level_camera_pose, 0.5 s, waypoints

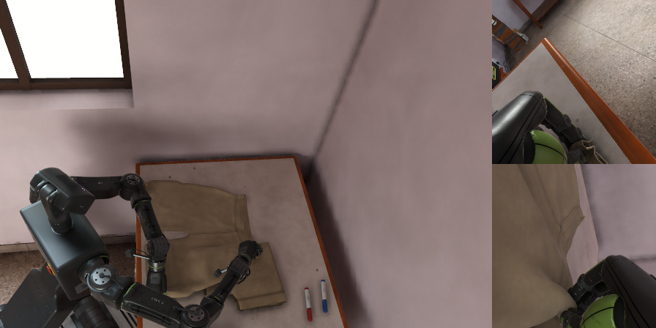R 241 1623 846, 58 79 20, -18 -12 98, 0, tips 17 38 122, 22 53 125, 5 46 125, -12 47 121, -28 49 110. L -154 1657 672, 0 100 3, -3 -3 100, 1, tips 14 -36 124, 22 -50 126, 6 -53 126, -13 -47 122, -27 -49 109. Base. Camera 1673, 10 77 63, 99 -13 0
R560906462558579520482488598000t500500500i500500500m500500500r500500500l500500500 L461914418500600503497497600001t500500500i500500500m500500500r500500500l500500500 B500500500

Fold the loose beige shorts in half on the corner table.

R560904462558579520482489598000t502530484i497480491m500491494 L462906420500600503497497600000t506461479i497522489m499512494
